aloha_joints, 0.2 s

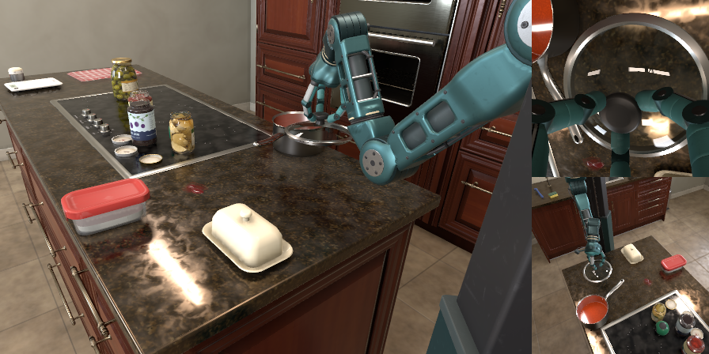R joints -39 33 118 -21 -101 -164, 489 264 186, 22 8 -97, -96 -16 -23, 32, tips 0 -24 152, 21 12 152, -22 13 152. Torso joints 728. Camera -445 298 478, 88 10 -46, 12 -99 2
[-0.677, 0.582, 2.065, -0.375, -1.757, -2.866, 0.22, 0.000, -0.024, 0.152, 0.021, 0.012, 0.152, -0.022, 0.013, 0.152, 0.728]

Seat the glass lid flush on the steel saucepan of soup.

[-0.619, 0.702, 1.868, -0.315, -1.666, -2.865, 0.12, 0.000, 0.001, 0.139, -0.010, -0.006, 0.131, 0.008, -0.004, 0.133, 0.728]
